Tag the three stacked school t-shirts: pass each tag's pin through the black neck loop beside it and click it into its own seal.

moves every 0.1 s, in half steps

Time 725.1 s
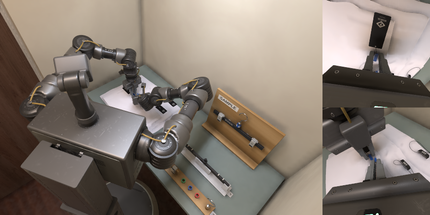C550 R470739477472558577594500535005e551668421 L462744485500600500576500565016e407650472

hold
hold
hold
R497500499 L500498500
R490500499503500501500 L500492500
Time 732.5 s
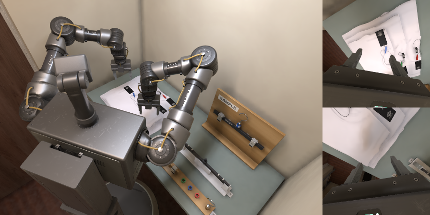C550 R490716423500600500600500495080e547623416 L447714488500600500600500505079e392625468

L472518508498518501500
L480516505500512500500
L489510502
hold
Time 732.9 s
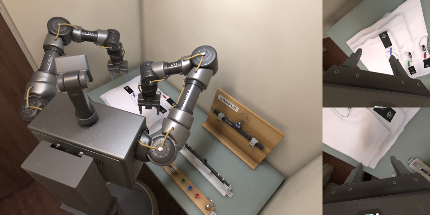C550 R491717424500600500600500495080e547623416 L443716489500600500600500496079e388627469

L502500499
hold
hold
hold
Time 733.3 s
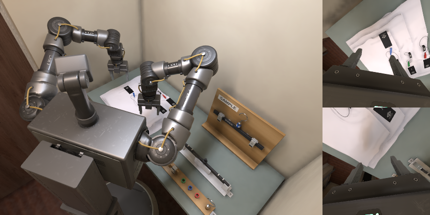C550 R491717424500600500600500495080e546623416 L443717489500600500600500496079e388627469

hold
hold
hold
hold
